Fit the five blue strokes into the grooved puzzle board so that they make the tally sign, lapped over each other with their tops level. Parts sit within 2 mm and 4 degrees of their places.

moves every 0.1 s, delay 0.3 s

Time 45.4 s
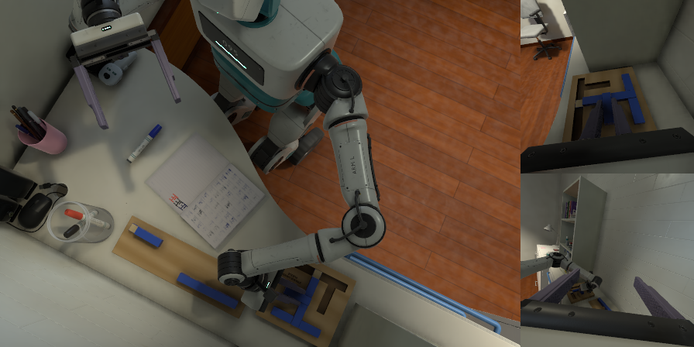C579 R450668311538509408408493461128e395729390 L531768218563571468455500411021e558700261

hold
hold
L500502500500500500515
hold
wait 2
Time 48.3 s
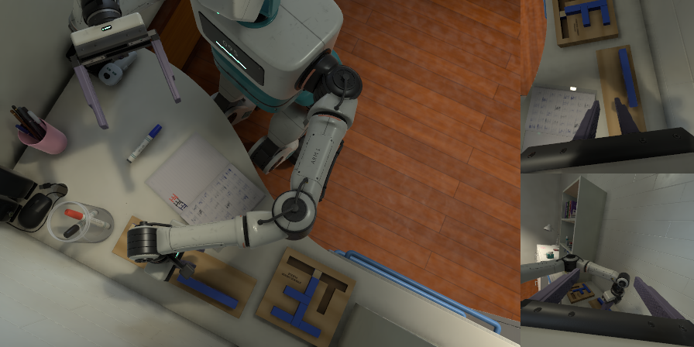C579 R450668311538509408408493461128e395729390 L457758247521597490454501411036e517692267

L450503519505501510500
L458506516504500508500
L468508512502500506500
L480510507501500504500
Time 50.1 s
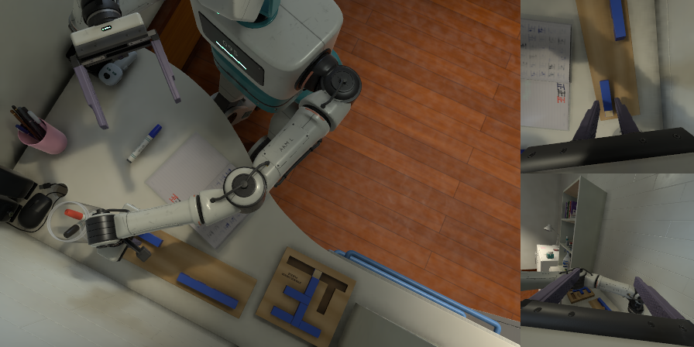C579 R450668311538509408408493461128e395729390 L424769260500600500452500412036e496701280

L500503500
hold
hold
L500500500500500500464
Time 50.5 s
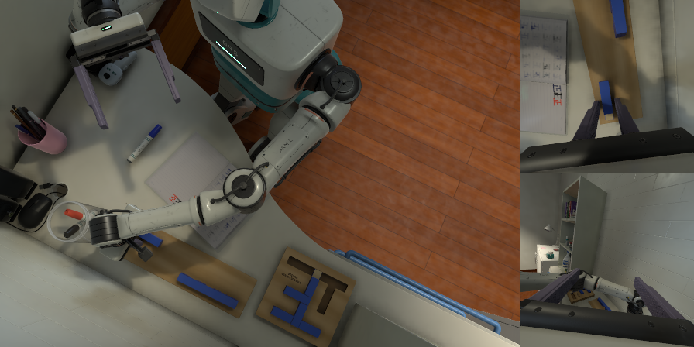C579 R450668311538509408408493461128e395729390 L424772260500600500452500412036e496702280

hold
hold
hold
hold
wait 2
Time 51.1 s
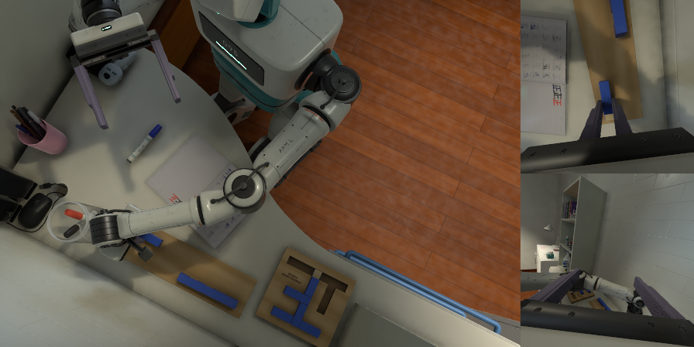C579 R450668311538509408408493461128e395729390 L424772260500600500452500412021e496702280

L500495500
L500489500
L500482500
L500480500
L500487500
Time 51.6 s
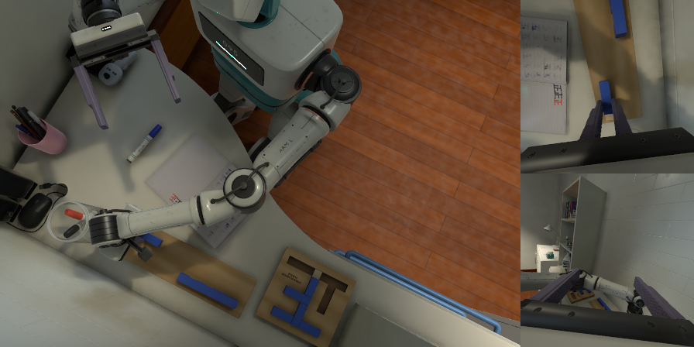C579 R450668311538509408408493461128e395729390 L424770260500600500452500412021e496701280

L500496500
L500499500
hold
hold
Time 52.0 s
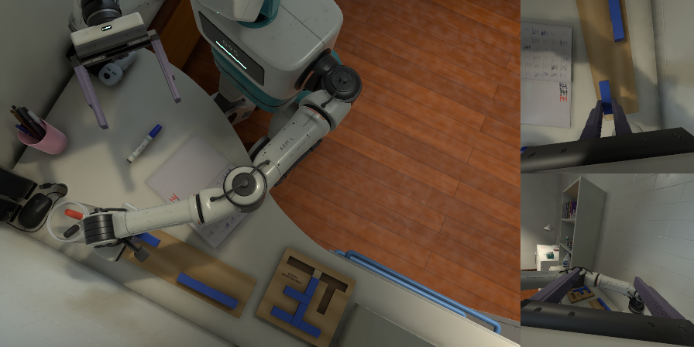C579 R450668311538509408408493461128e395729390 L424764260500600500452500412021e496698280

hold
L511500496500503500500
L523499492500507500500
L537497487500511500500
L546497486501516500500e549492472
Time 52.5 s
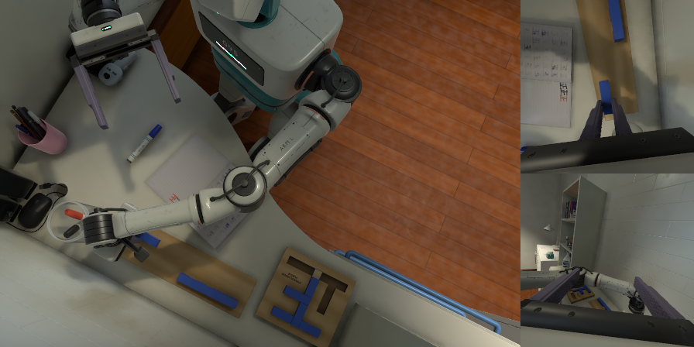C579 R450668311538509408408493461128e395729390 L425764260500600500451500413021e499698278

L551497484501518500500e552494475
L552497483501517499500
L551498484501517499500
L550498484501518499500
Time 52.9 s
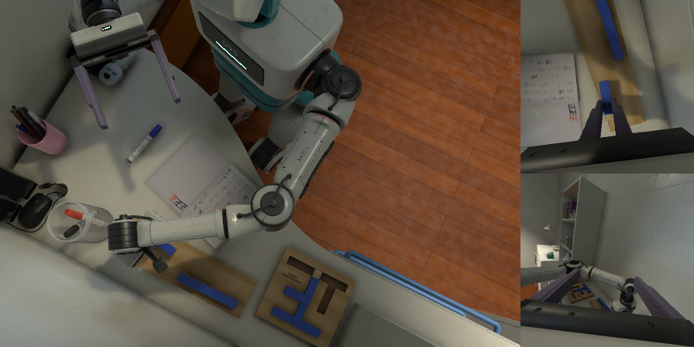C579 R450668311539509408408493461128e395730390 L442763254499600499435499424021e519696266

L551497483500518499500
L551497483500518499500
L550498484500518500500
L550499484501517500500
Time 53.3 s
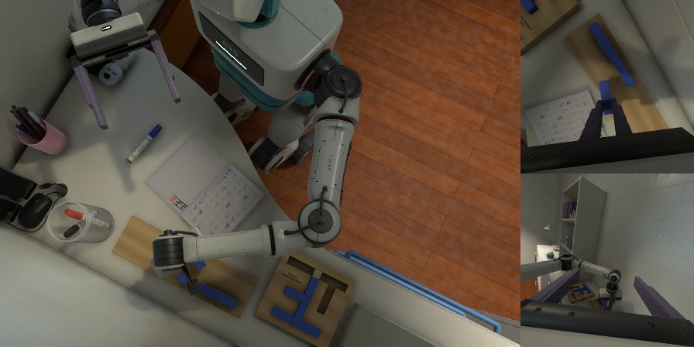C579 R450668311539509408408493461128e395730390 L465762246500600500417500445021e541696261

L551499484501517499500
L551499485500518499500
L550499485500518499500
L550499484500518499500
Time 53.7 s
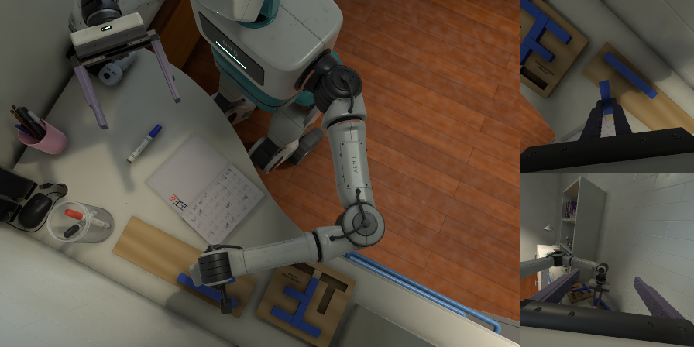C579 R450668311539509408408493461128e395730390 L487761239499600500405499469021e562698261

L550500484500518500500
L551500485500518500500
L551500485500518499500
L550501484500518499500
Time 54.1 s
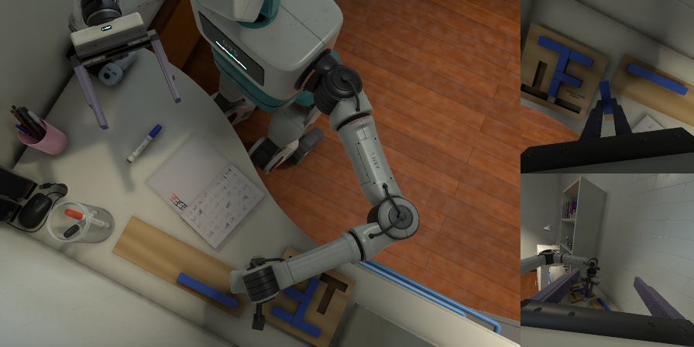C579 R450668311539509408408493461128e395730390 L510760231500600500400500497021e579700266

L550501484500518500500
L549501486500517500500
L542503488500515499500
L532505490500511499500
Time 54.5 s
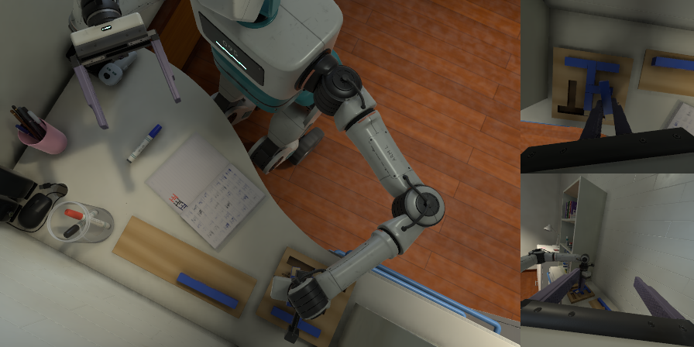C579 R450668311539509408408493461128e395730390 L533761224500600500403500524021e591703273

L521507494499506500500
L512507497499503500500
L505506499
L501504499
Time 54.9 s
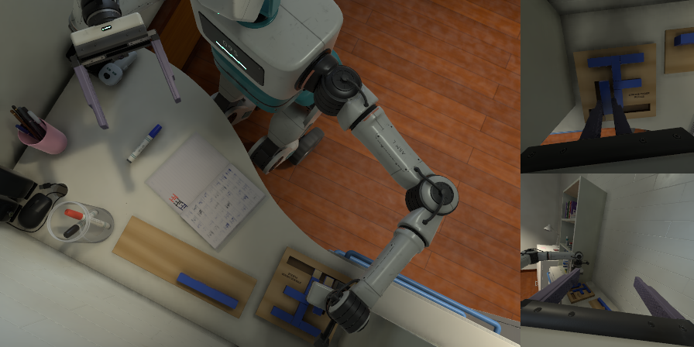C579 R450668311538509408408493461128e395729390 L549762219500600500410500543021e597704277

hold
hold
hold
hold
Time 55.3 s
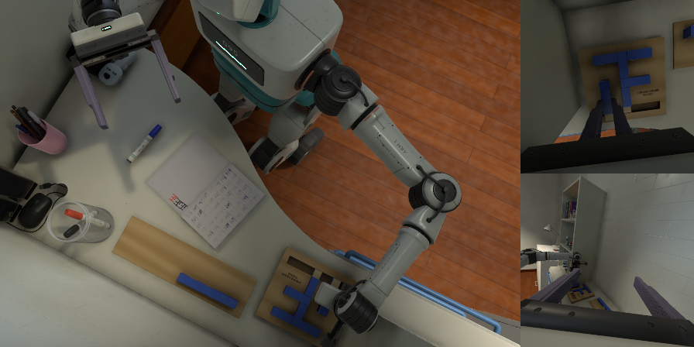C579 R450668311538509408408493461128e395729390 L552765219500600500411500545021e598704278

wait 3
L500503500
L500506501
L500507501
L500506500
L500505500
L500504500
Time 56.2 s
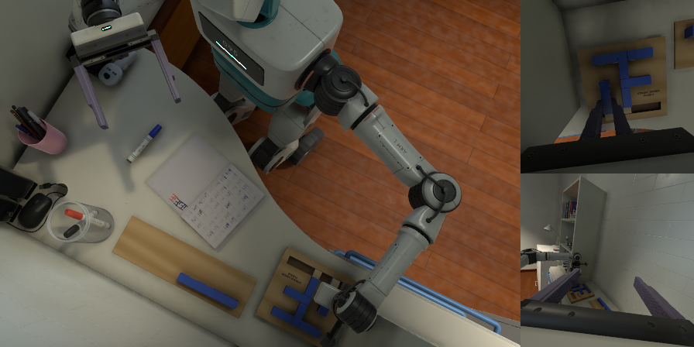C579 R450668311538509408408493461128e395729390 L552766219500600500411500545021e598704278

L500504500
L500504500
L500504500
L500505500
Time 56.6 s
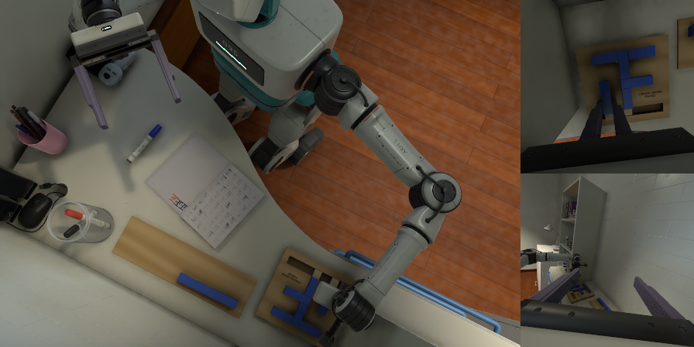C579 R450668311538509408408493461128e395729390 L551768219500600500411500545021e598704278

L500505500
L500503500
L500502500
L500501500
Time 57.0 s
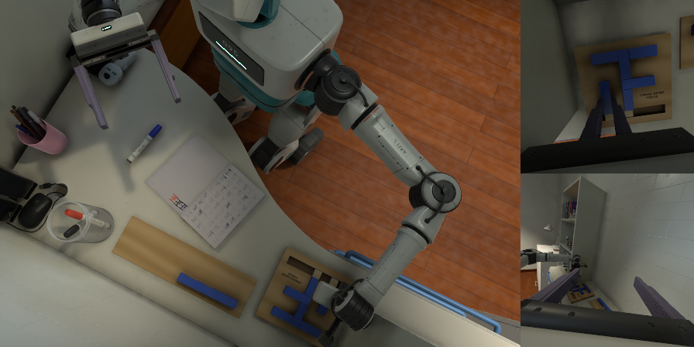C579 R450668311538509408408493461128e395729390 L552771219500600500411500545021e598705278

hold
hold
L500501500500500500515
hold
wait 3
